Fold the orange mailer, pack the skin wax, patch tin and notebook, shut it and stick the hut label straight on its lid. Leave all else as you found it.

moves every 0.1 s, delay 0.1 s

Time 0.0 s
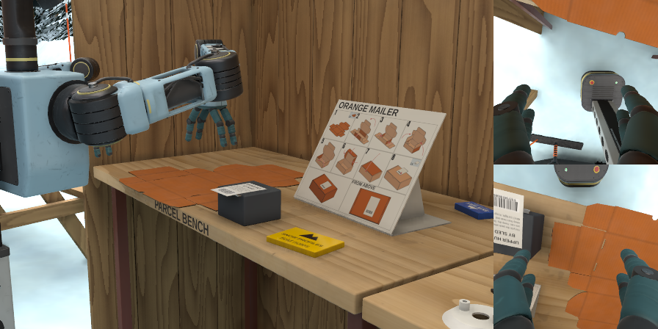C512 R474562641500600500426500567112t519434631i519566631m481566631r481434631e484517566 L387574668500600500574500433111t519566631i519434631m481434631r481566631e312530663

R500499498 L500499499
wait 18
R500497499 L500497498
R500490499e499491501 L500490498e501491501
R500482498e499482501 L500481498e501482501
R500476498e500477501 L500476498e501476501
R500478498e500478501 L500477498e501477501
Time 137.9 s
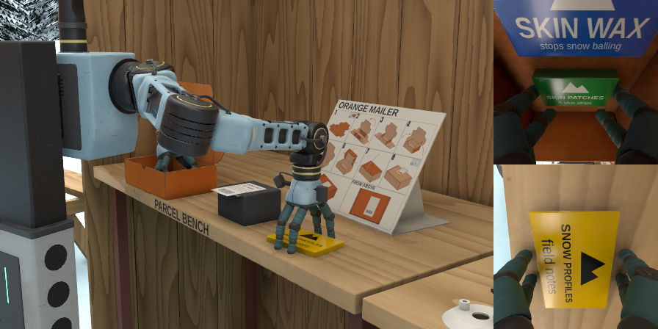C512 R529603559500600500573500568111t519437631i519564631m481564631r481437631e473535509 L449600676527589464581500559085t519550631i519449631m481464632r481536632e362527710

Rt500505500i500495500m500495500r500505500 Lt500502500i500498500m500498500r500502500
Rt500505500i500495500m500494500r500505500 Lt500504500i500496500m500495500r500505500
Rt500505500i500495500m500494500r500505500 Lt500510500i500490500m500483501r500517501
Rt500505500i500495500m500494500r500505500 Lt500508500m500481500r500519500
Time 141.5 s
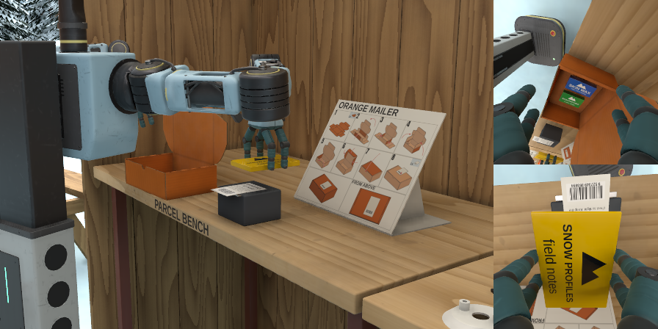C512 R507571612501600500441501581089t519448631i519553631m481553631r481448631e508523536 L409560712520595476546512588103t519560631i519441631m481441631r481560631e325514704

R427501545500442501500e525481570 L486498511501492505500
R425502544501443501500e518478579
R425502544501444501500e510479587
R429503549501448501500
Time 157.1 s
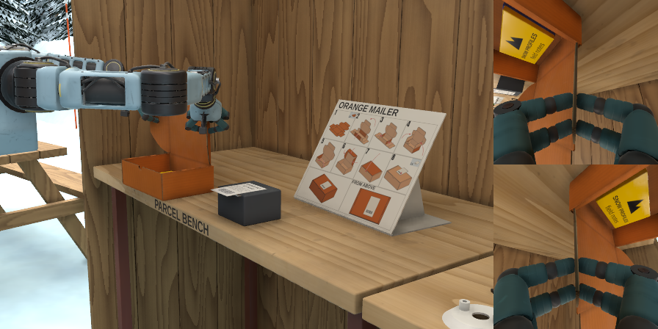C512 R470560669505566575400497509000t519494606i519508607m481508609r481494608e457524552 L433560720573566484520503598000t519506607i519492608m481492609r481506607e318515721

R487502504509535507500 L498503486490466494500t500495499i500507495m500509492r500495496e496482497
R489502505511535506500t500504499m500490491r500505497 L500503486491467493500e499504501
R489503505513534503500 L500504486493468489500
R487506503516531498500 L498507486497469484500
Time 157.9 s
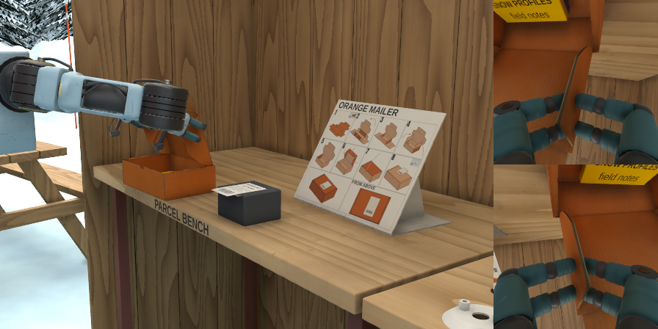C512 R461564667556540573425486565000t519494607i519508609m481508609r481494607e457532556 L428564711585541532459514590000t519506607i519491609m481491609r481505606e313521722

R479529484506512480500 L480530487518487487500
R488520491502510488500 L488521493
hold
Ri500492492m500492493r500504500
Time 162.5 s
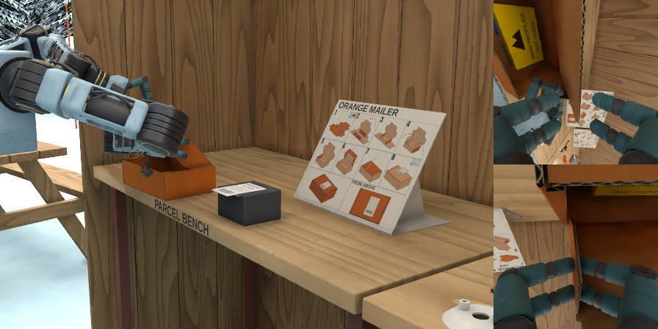C512 R455571662571519568432495573000t519494608i519507608m481507607r481493607e454544561 L432546665581551529542415532032t519524609i519476609m481475610r481524609e343501709

L520512507t500495500i500505500m500505500r500495500
Lt500495500i500505500m500505500r500495500
Lt500495500i500505500m500505500r500495500
Lt500495500i500505500m500505500r500495500
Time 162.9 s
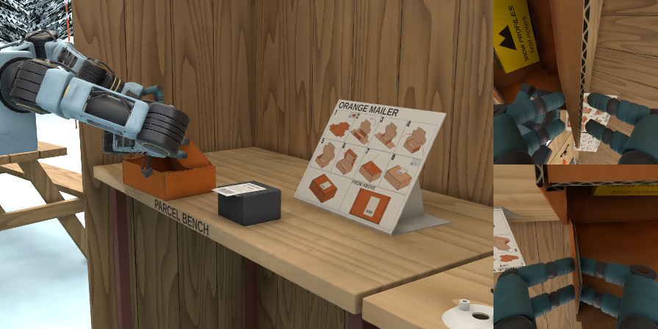C512 R455571662571519568432495573000t519494608i519507608m481507607r481493607e454544561 L439550667581552528543416533021t519519609i519481609m481480609r481519609e346504708

L499500501t500495500i500505500m500505500r500495500
Lt500495500i500505500m500505500r500495500
Rt500507493i500490488 Lt500495500i500505500m500505500r500495500
Lt500495500i500505500m500505500r500495500
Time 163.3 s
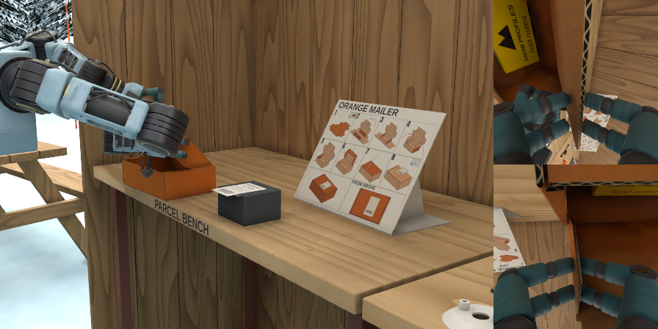C512 R455571662571519568432495573000t519494608i519507608m481507607r481493607e454544561 L439550667581552528543416533009t519513609i519487609m481486609r481513609e346504708

Lt500495500i500499500m500505500r500495500
Lt500495500m500505500r500497500
Lt500496500m500505500r500501500
Lt500499499i500503498m500502498r500498498
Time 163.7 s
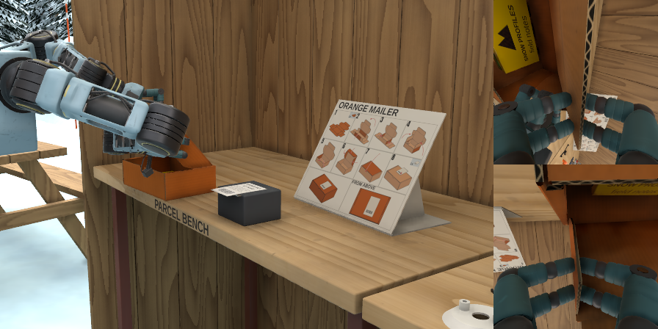C512 R455571662571519568432495573000t519494608i519507608m481507607r481493607e454544561 L439550667581552528543416533002t519507609i519488609m481491609r481509610e346504708

Lt500497497i500508496m500506495r500493495
Lt500495494i500512492m500510491r500488491
Rt500504497i500495495m500497499r500502501 Lt500494494i500511492m500510491r500488491
R498503499t500500501i500500501m500499500r500499500 Lt500495495
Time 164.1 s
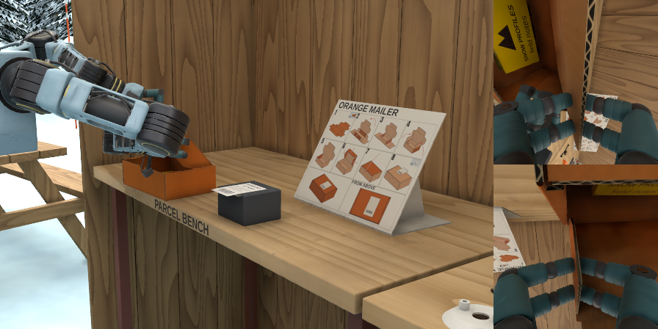C512 R455571662571519568432495573000t519494608i519507608m481507607r481493607e454544561 L439551667581552528543416533000t519505608i519490608m481493608r481507609e346505708

R497503499t500498500i500502500m500502500r500498500 Lt500495496i500510493
R497502498t500496499i500504499m500504500r500496500 Lr500490492
R496500496497500502500t500489499i500510499m500511500r500490500
R493495493494500506500t500479503i500519504m500520504r500478504 Lm500509493
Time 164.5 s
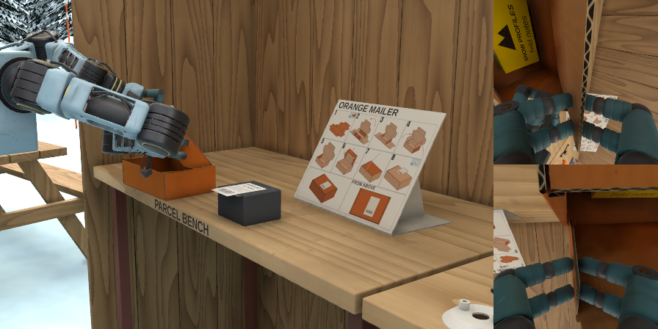C512 R455572662571520567432496573004t519490608i519510608m481510608r481490608e454545561 L440551668581552528543416534000t519505608i519491608m481493608r481507608e346505708

R489491488491500509500t500469510i500525511m500525511r500473511
R485487481488501512500t500480510r500480510
R487493470492504505500t500492506i500512506
R494502458502509492500
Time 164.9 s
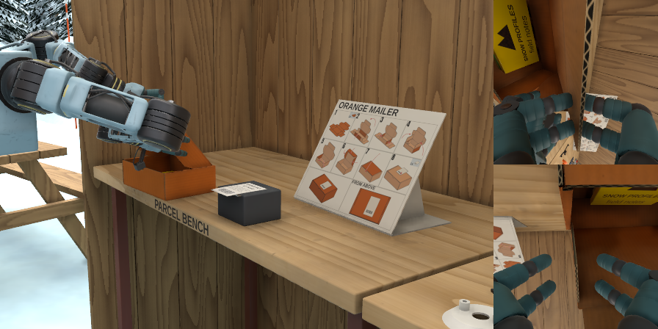C512 R452569657568534565433496574054t519464618i519534618m481534618r481465617e455542559 L440551668581552528543416533000t519505608i519491608m481493608r481507608e346504708

R512511455509509484500r500499501
R535513459511503485500
R555512477504494498500
R567512499493485517500
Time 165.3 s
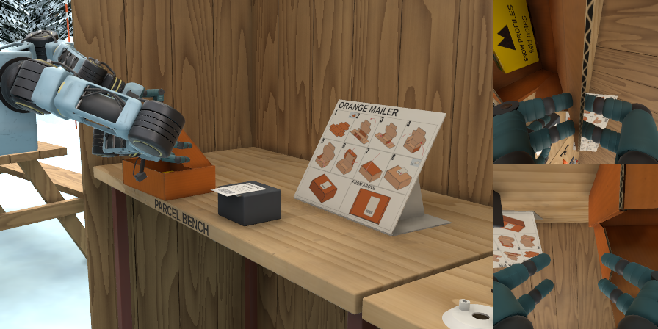C512 R457572644576520562437498578058t519463619i519537619m481536619r481463619e453542549 L439551668581552528543416533000t519505608i519491608m481493608r481507608e346504708

R566509517487481530500
R557504526486481536500e502467492
R547500528488483535500e509474512
R539500532488485535500e516476531
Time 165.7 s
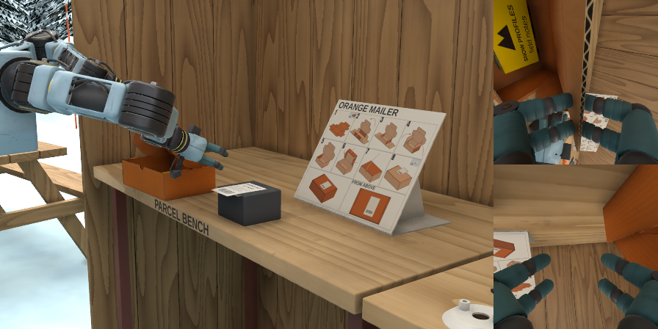C512 R478577649553549569426488566058t519463619i519537619m481537619r481463619e450531537 L440551667581552528543416533000t519505608i519491608m481493608r481507608e346504708

R533505537488487536500e520483550
R528510542487489538500e520495567
R518514545487491538500
R509517545487492537500
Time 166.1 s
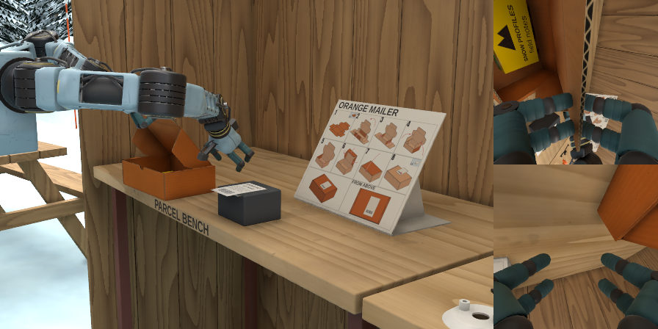C512 R489581660519574564426467559058t519463619i519537619m481537619r481463619e456525550 L440551667581552528543416533000t519505608i519491608m481493608r481507608e346504708

R502520545487493535500
R489521545490495527500
R475522545494498518500
R467521540
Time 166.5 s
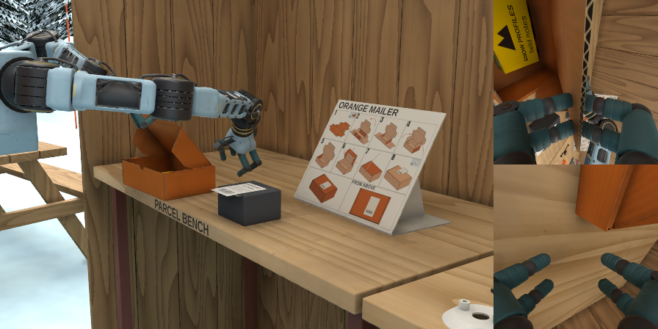C512 R489588675484583553437450559058t519463619i519537619m481537619r481463619e457530579 L440551668581552528543416533000t519505608i519491608m481493608r481507608e346504708

R468518534499501503500
R477512522
hold
hold
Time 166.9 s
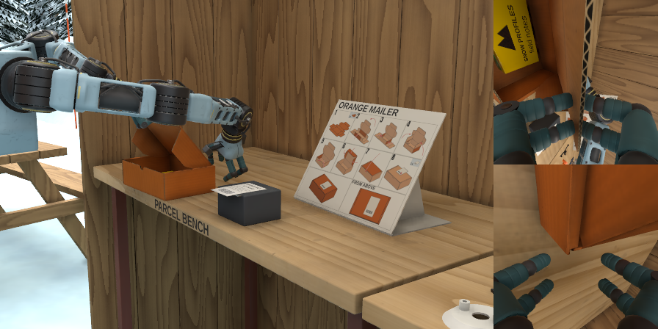C512 R479594686480583552440447560058t519463619i519537619m481537619r481463619e453534591 L439551668581552528543416533000t519505608i519491608m481493608r481507608e346504708

hold
hold
R493499497e502497495
R488499494e505495490 L498500500502500498500
R488499494 L496503499506500492500
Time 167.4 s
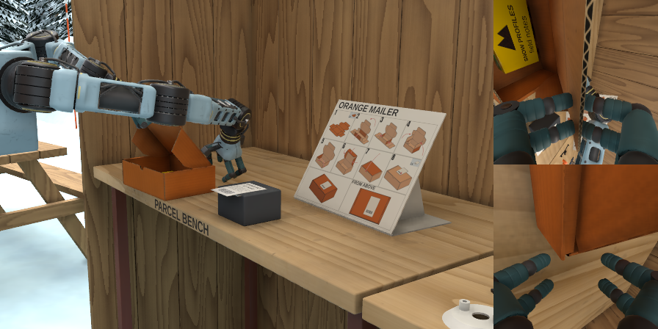C512 R479594686480583552440448561058t519463619i519537619m481537619r481463619e453534591 L439551668581552528543416533000t519505608i519491608m481493608r481507608e346504708

R491499495 L494507498511500486500
L491513497514501482500
L490518496515500481500
L491521495514500481500
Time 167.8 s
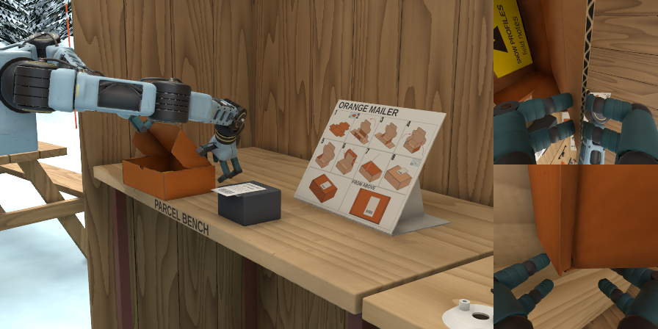C512 R476594684480583552440448561058t519463619i519537619m481537619r481463619e454533587 L438552667586540532533409525000t519505608i519491608m481493608r481507608e347507707

L493522495513500482500
L497522498513500484500
L502520502512500485500
L506519505511500485500m500508495
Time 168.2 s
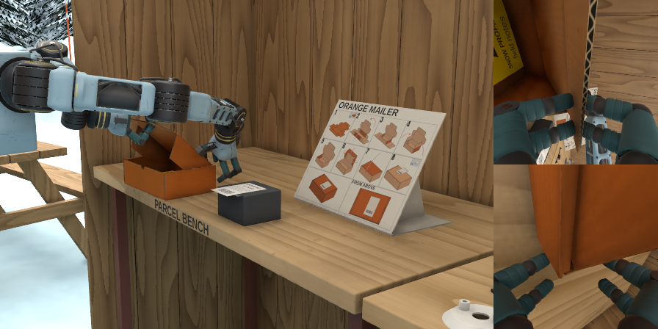C512 R476594684480583552441448561057t519463619i519537619m481537619r481463619e454533588 L435557665592517536514402511000t519505607i519492607m481494607r481507607e353514705

L509518508510500486500
L511518509509500488500
L511518509507500490500m500510492r500492495
L512518509506500491500
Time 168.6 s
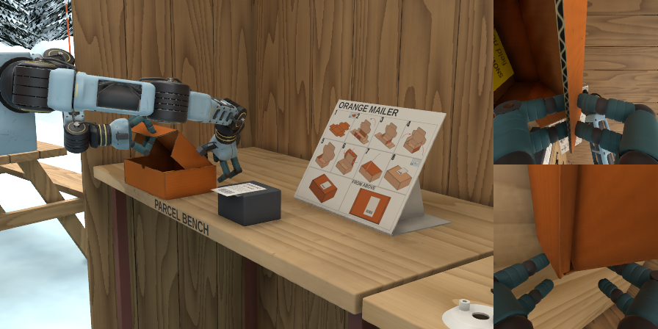C512 R476594684480583552441447561057t519463619i519536619m481537619r481463619e454533588 L436562666593498537499400498000t519507607i519493607m481491608r481505606e357520702

L513517510504500492500
L511513508502501495500
L507509506499501498500e498509502
L500509500495502503500i500510491m500516487e493509507
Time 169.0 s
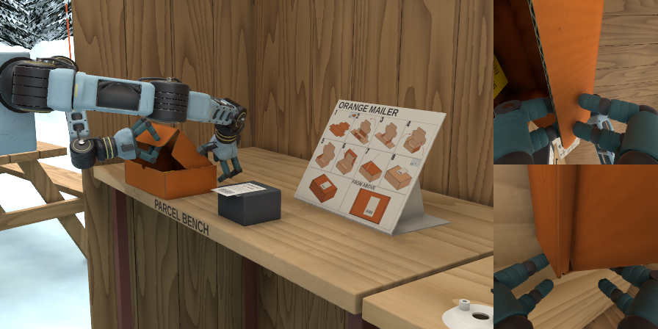C512 R476593684481583552441447562056t519463619i519536619m481537619r481463619e454533588 L439566668592486538489401489002t519510607i519492610m481488612r481504606e360525699

L493510495492502506500e492508508
Ri500502500 L488511491490502509500e491506509
L486512490489502510500e493505506
L487513490489501509500
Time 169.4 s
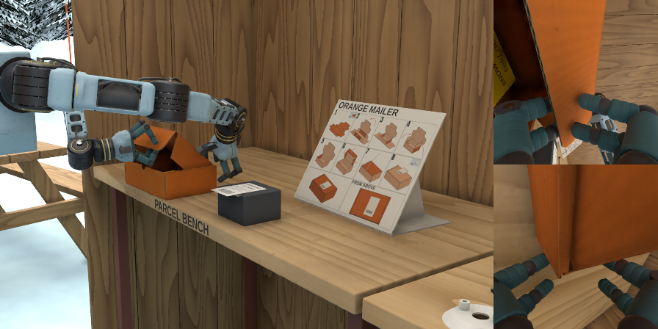C512 R476594684480583552441447561057t519463619i519536619m481537619r481463619e454533588 L437568666592492538494400492002t519510607i519491610m481487613r481503604e359527700

L489515491490501508500
L490516492491501508500
R497500499i500502499 L492517493491501508500
L492518493491501508500
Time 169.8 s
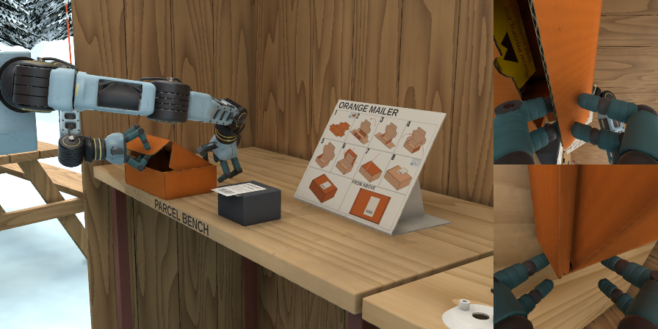C512 R476594684480583552441447561057t519463619i519536619m481537619r481463619e454533588 L432572663592504538504400501001t519509607i519491610m481488612r481503604e357528701

L493517494491501508500
Ri500502500 L496513496
hold
hold
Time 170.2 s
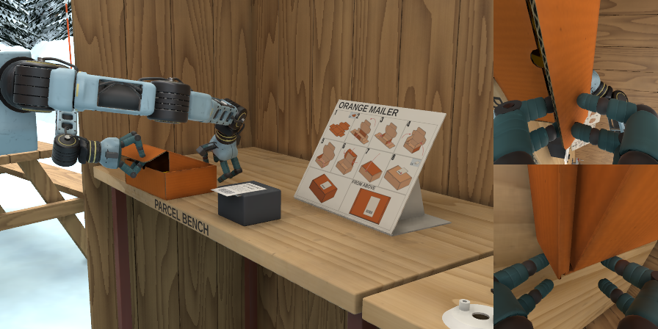C512 R476594684480583552441447561057t519463619i519536618m481537619r481463619e454533588 L429577661592515537513401507001t519509607i519492610m481488612r481503604e356530702

L502502501497500501500
Lt500491495m500515488r500495497
Ri500503501
hold
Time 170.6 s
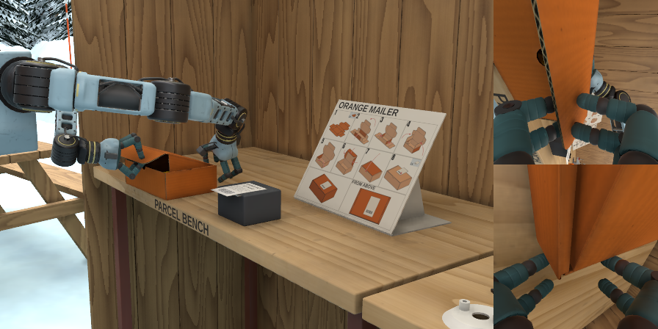C512 R476594684480583552441447561057t519463619i519536618m481537619r481463619e454533588 L429578660592516537514401509001t519508607i519492610m481488612r481503604e356531702

Lt500495498i500505496m500508495r500497499
Lt500500501i500500501m500501500r500500501
L501500501t500502500i500498500m500498500r500502500
Lt500504500i500496499m500496499r500505500
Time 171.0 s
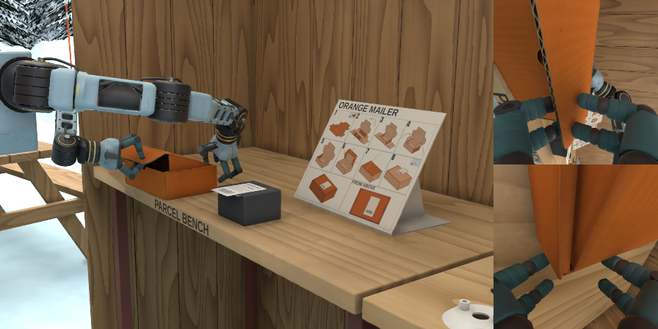C512 R476594684480583552441447561057t519463619i519537619m481537619r481463619e454533588 L429578660592517536514401509002t519509608i519491611m481487612r481503605e356531702

L500499500t500511501i500488499m500491498r500513502
Lt500522505i500481502m500483500r500522507
L495498497t500523506i500484503m500487501r500519507
Ri500501500 L490497494t500519504i500491502m500493501r500514505
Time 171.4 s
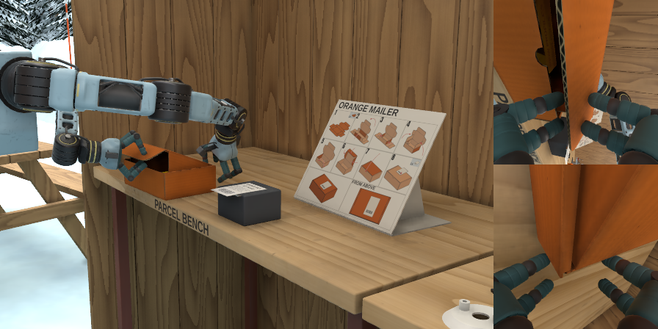C512 R476594684480583552441447561058t519463619i519538619m481537619r481463619e454533587 L429578660592517536514402510031t519525611i519478611m481475612r481518609e356531702

L485495490t500504501r500509503
L481493488500499501500t500499499r500504501
L482485491499494504500
Ri500501500 L486474498497488509500t500499499
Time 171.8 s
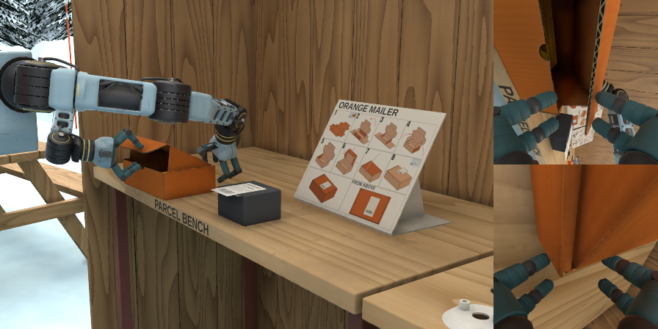C512 R476594684480583552440447561058t519463619i519538619m481537619r481463619e454533587 L425577657591518537515402511040t519529613i519472612m481472612r481528612e356531702

Ri500499500 L492464506496483513500
L495459511495480516500
L497465511496483514500
L497478507497489509500
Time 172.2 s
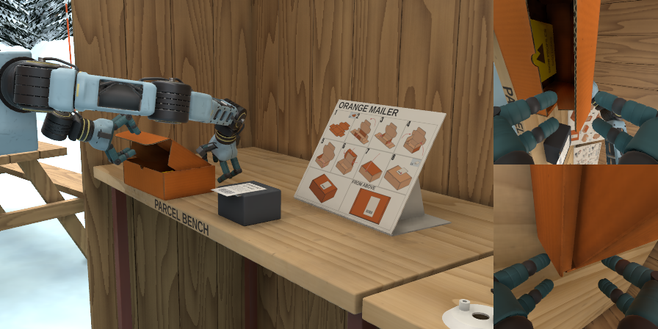C512 R476594684480583552440447561058t519463619i519537619m481537619r481463619e454533587 L422566659579533551526405519040t519528612i519472612m481472612r481528612e357529702

L498490503
hold
hold
hold
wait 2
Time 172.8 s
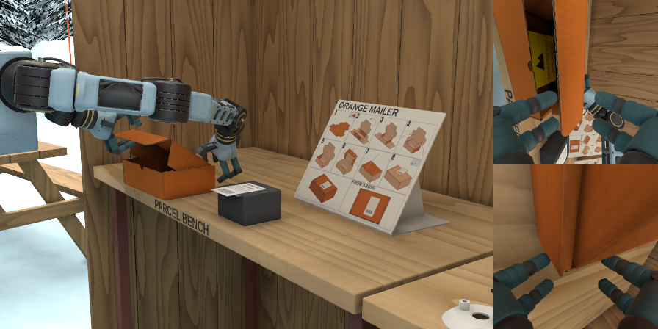C512 R476594684480583552440448561058t519463619i519537619m481537619r481463619e454533587 L422562661574538556530407523040t519528612i519472612m481472612r481528612e357528701

hold
L499499499
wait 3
R498499500500499500500 L501493501495499507500
R498499501 L506487504489498515500
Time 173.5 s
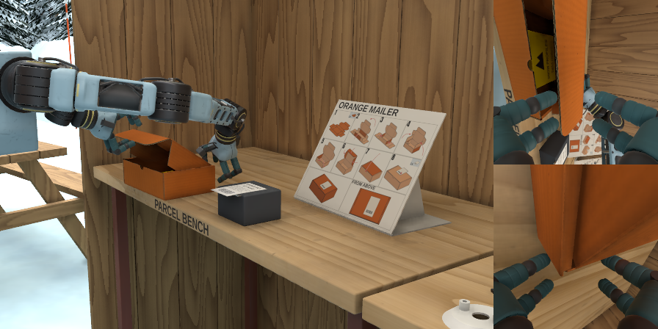C512 R476594684480583552440448561058t519463619i519537619m481537619r481463619e454533587 L422562661574538556530407523040t519528612i519472612m481472612r481528612e358528701

L513486510483498522500
R499499501 L519491514480498526500
L521500517480499525500
L521509517482500522500
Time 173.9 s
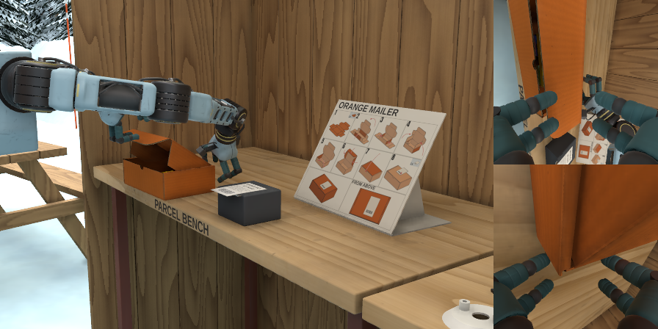C512 R476594685479583552440447560057t519463619i519537619m481537619r481463619e454533588 L426559664560564548551423539040t519528612i519472612m481472612r481528612e356527703

L517519514486500516500
L513527511491500510500
L512529510494500506500
L514528512496500505500
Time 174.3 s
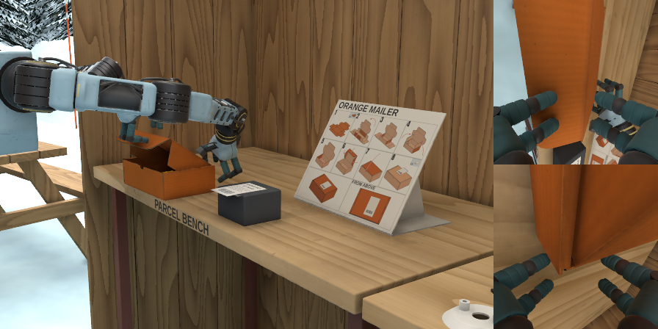C512 R476594685479583552440447560057t519463619i519537619m481537619r481463619e454533588 L432566668546581537563441550040t519528612i519472612m481472612r481528612e355529703

L517524516496500505500
L518520517
L512520511502500497500m500499501
L503521504508500490500
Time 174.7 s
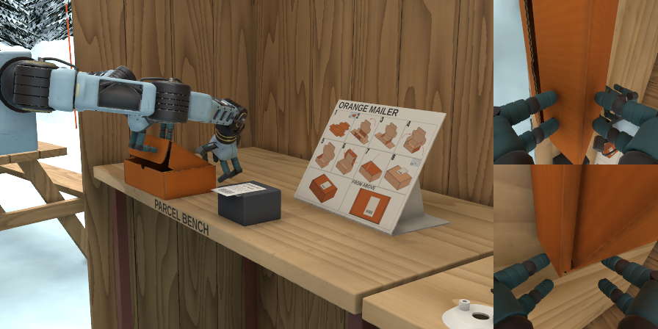C512 R476594685480583552440447560057t519463619i519537619m481537619r481463619e454533588 L437574672541585533566447553040t519528612i519472612m481472612r481528612e355532703

L496523498512500485500
L494522497513500484500
Ri500499499 L495516497510500488500
hold
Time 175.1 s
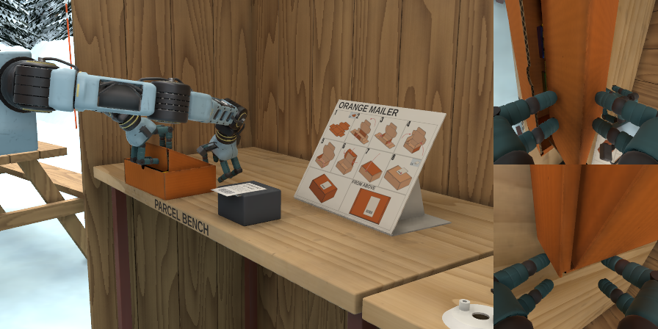C512 R476594685480583552440447560057t519463619i519537619m481537619r481463619e454533588 L437581672553574542558432546040t519528612i519472612m481472612r481528612e354536703

Lm500498502
L499501500
hold
L499500500500500499500
hold
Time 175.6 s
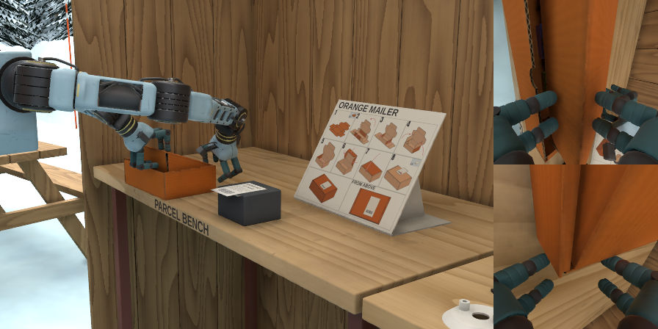C512 R476594685480583552440447560057t519463619i519537619m481537619r481463619e454533588 L437582672555570545555429544040t519528612i519472612m481471613r481528612e354537703

hold
L498501501497501504500
L496502501493502509500
L495503501490503514500
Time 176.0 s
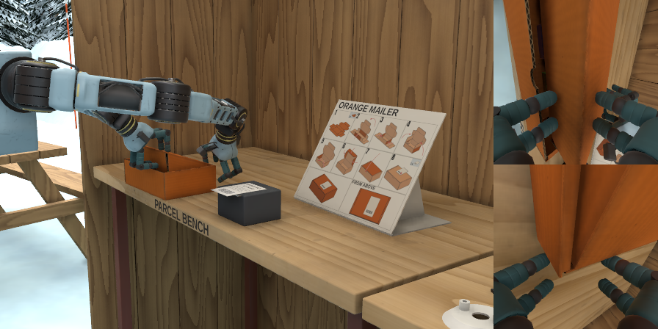C512 R476594685480583552440447560057t519463619i519537619m481537619r481463619e454533588 L437582672554572543557431545040t519528612i519472612m481471613r481528612e353537703

R499499500i500500501 L494504501488502516500
R504496500 L495504500488501517500m500501499
R511492499 L495505499487500517500r500501501
R516483492i500499500 L496506498487500517500m500502498
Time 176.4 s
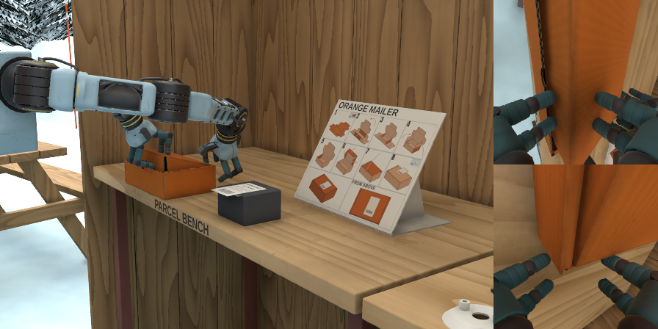C512 R477593685479583552440447560057t519463619i519537619m481537619r481463619e454533589 L435584672541586532569448551040t519528612i519471613m481470614r481528612e353537704

R518475484 L496508498487500517500m500503498
R519468476 L496509498487500517500
R518465472 L496511497488500516500t500501501
R517466472 L496514497490500514500
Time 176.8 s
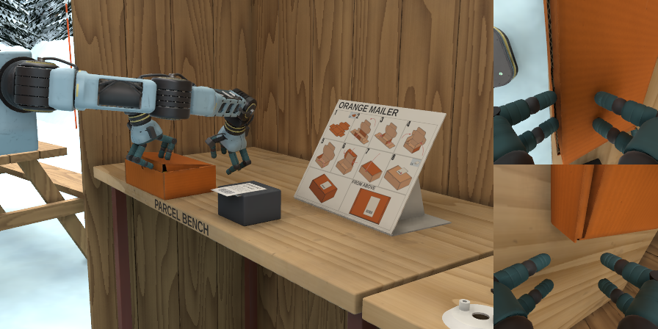C512 R483585680480583552440447560057t519463619i519536619m481537619r481463619e455531586 L434586671524595518576470557040t519528612i519472613m481473612r481528613e355537702

R515471476 L496515498491500512500m500499500
R509480484 L497512498
R504490492 Lm500498501r500499500
L498505500499500502500r500499500
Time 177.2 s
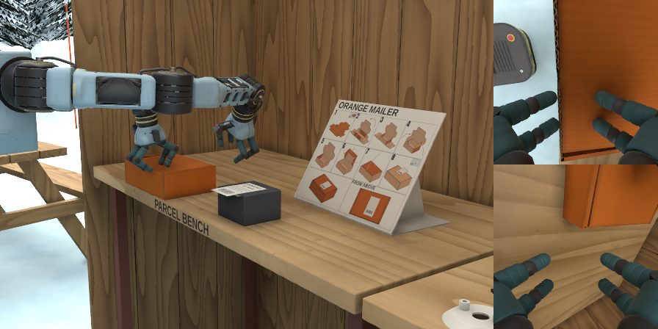C512 R488577672480583552440447560057t519463619i519536619m481537619r481463619e457527580 L433590670512599509579485559040t519529613i519472613m481473612r481529613e357539699

Lm500499501
Lt500499500m500499501
hold
R499499500
hold
R498498497499497496500t500512490i500489490m500488490r500512490 L497498499t500510507i500490507m500490507r500510507
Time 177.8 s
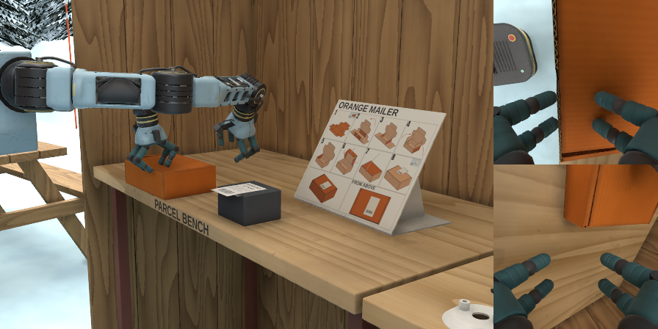C512 R488576672479583552440447560057t519463619i519536619m481537619r481463619e457527580 L433590670512599509579485559040t519528612i519472613m481471613r481528612e357539699

R496498493499492489500 L496485498t500512509i500488508m500488508r500512509
R493496486498485479500t500510492i500490491m500490491r500510491e503489478 L494471501t500513509i500492506m500491506r500513509e500484505
R490496480498479469500t500508497i500492496m500492496r500508496e505486467 L491457506500499501500t500507504i500498502m500498502r500506504
R487493474498474462500t500504500i500497499m500497499r500503499e502484458 L482455520500497501500t500499499m500502499r500499499
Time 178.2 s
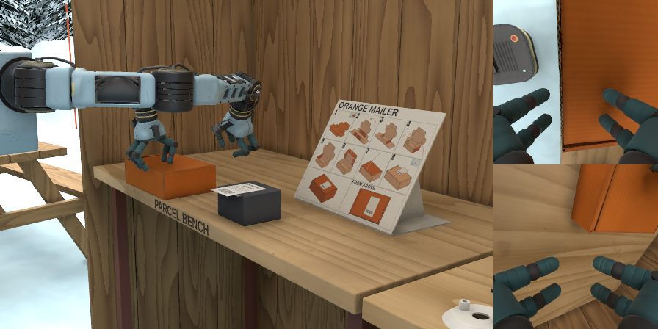C512 R488576670486586549427458554034t519475609i519525610m481525610r481475610e457525576 L432585670511599508579486560062t519540621i519462620m481461620r481540621e357537699

R484492471498470457500t500504500i500496500m500496500r500504500e500485456 L471463538499494501500t500496498i500501499
R483493470497469455500t500502499i500496498m500497498r500503498 L463474556498491501500r500497498
R483494470496468455500t500505497i500491496m500492496r500508496 L459481568498489502500t500498499
R483495470496468455500t500501500i500499500m500499500r500501500 L458484573498488502500
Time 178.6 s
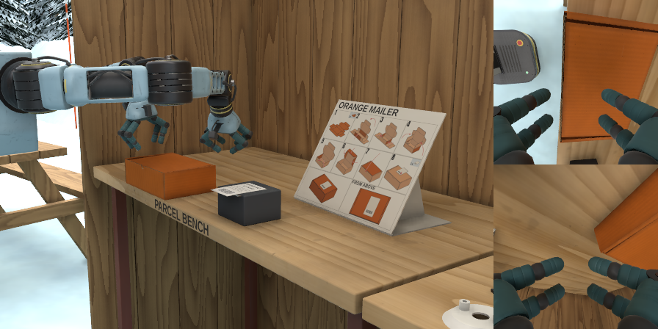C512 R484574660514587547403501526023t519480609i519520609m481520608r481480608e458520562 L423573683510599508575487565058t519537620i519463619m481463619r481537619e350531707

R484495469497468455500t500499501i500501501 L457484573499488502500
R485494468497468454500 L457484572499488502500
R485494468497468454500r500499501 L456484572499489502500
R485495469497468455500 L457484571499489502500
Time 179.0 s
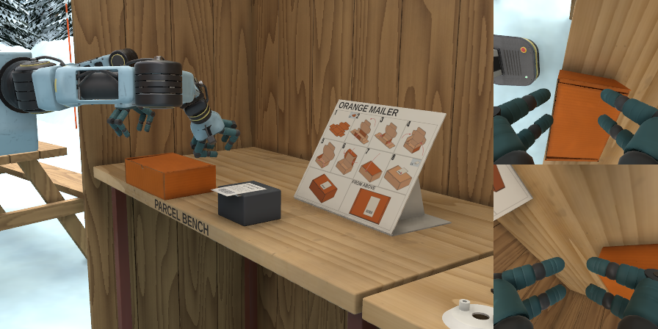C512 R480572650538575555414551491022t519481609i519519609m481519609r481481609e455520546 L410568706507599507566490575057t519536619i519463619m481463619r481537619e334530716

R486495470497469456500 L459485570499489502500
R488496473498472460500 L463486562500490502500
R490497477498477467500 L469488552500492502500
R493497484499484477500 L478492536500494501500
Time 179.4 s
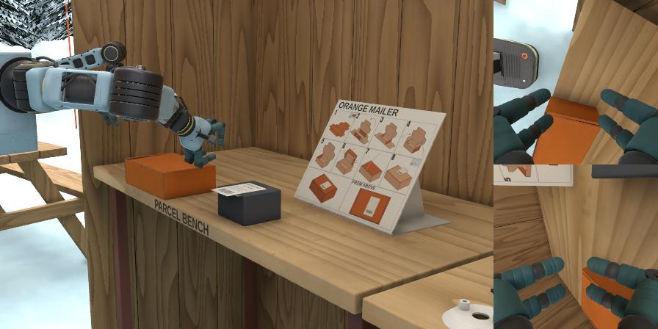C512 R477570640549554568456583466023t519480609i519520609m481520609r481480609e447524529 L397563728505600506557493582057t519536619i519463619m481463619r481537619e321528720

R496499491499491487500 L487495520
R498499496
L498499502
hold
